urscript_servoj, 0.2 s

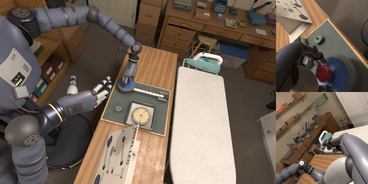R joints 40 27 -7 135 -113 76 -96, 440 -59 491, -2 96 -27, 100 4 7, 96, tips 15 -12 123, 21 106 124, 4 106 125, -13 107 122, -28 104 102. L joints 80 47 -101 71 129 -67 -91, 539 253 112, -1 1 -100, 20 98 1, 45, tips 15 -16 124, 23 -76 125, 6 -77 126, -10 -40 62, -22 -39 56. Torso joints 796. Camera 576 -346 888, 5 55 -83, 99 8 11
servoj([0.6951, 0.4732, -0.1145, 2.3642, -1.9695, 1.3224, -1.6745]) # right
rq_move(0) # right
set_thumb([0.015, -0.012, 0.123]) # right
set_index([0.021, 0.106, 0.124]) # right
set_middle([0.004, 0.106, 0.125]) # right
set_ring([-0.013, 0.107, 0.122]) # right
set_little([-0.028, 0.104, 0.102]) # right
servoj([1.3984, 0.8258, -1.7656, 1.2448, 2.2460, -1.1754, -1.5942]) # left
rq_move(136) # left
set_thumb([0.015, -0.016, 0.124]) # left
set_index([0.023, -0.076, 0.125]) # left
set_middle([0.006, -0.077, 0.126]) # left
set_ring([-0.010, -0.040, 0.062]) # left
set_little([-0.022, -0.039, 0.056]) # left
set_torso([0.796])

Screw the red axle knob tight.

servoj([0.6847, 0.4741, -0.1125, 2.3671, -1.9708, 1.3180, -1.6798]) # right
servoj([1.4257, 0.9552, -1.8263, 1.4603, 2.1669, -0.8407, -1.1930]) # left
rq_move(139) # left
set_thumb([0.015, -0.017, 0.124]) # left
set_ring([-0.010, -0.040, 0.064]) # left
set_little([-0.021, -0.039, 0.057]) # left
set_torso([0.798])
